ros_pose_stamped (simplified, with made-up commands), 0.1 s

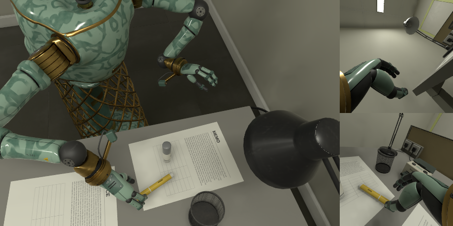R 421 -305 819, 15 37 -91, 93 -38 0, 40, tips 13 13 104, 18 65 105, 4 66 105. L 415 122 792, 90 -6 -43, -43 3 -90, 40, tips 13 -13 104, 18 -65 105, 4 -66 105. Camera 602 -443 1505, -29 47 -84, 85 53 0
right_pose: {position: {x: 0.4208, y: -0.3046, z: 0.8194}, orientation: {x: -0.811, y: -0.547, z: -0.171, w: 0.116}}
right_gripper: {position: 0.0399}
right_thumb: {thumb_x: 0.0128, thumb_y: 0.0130, thumb_z: 0.1044}
right_index: {index_x: 0.0177, index_y: 0.0652, index_z: 0.1055}
right_middle: {middle_x: 0.0035, middle_y: 0.0658, middle_z: 0.1051}
left_pose: {position: {x: 0.4148, y: 0.1217, z: 0.7916}, orientation: {x: -0.578, y: 0.618, z: -0.389, w: 0.363}}
left_gripper: {position: 0.0395}
left_thumb: {thumb_x: 0.0127, thumb_y: -0.0134, thumb_z: 0.1044}
left_index: {index_x: 0.0177, index_y: -0.0653, index_z: 0.1055}
left_middle: {middle_x: 0.0036, middle_y: -0.0658, middle_z: 0.1051}

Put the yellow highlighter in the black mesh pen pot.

right_pose: {position: {x: 0.4236, y: -0.3004, z: 0.8000}, orientation: {x: -0.814, y: -0.539, z: -0.181, w: 0.119}}
right_gripper: {position: 0.0404}
right_thumb: {thumb_x: 0.0127, thumb_y: 0.0121, thumb_z: 0.1045}
right_index: {index_x: 0.0177, index_y: 0.0654, index_z: 0.1055}
right_middle: {middle_x: 0.0035, middle_y: 0.0660, middle_z: 0.1052}
left_pose: {position: {x: 0.4025, y: 0.1108, z: 0.7674}, orientation: {x: -0.549, y: 0.592, z: -0.433, w: 0.400}}
left_gripper: {position: 0.0396}
left_thumb: {thumb_x: 0.0130, thumb_y: -0.0134, thumb_z: 0.1044}
left_index: {index_x: 0.0177, index_y: -0.0654, index_z: 0.1055}
left_middle: {middle_x: 0.0036, middle_y: -0.0659, middle_z: 0.1052}
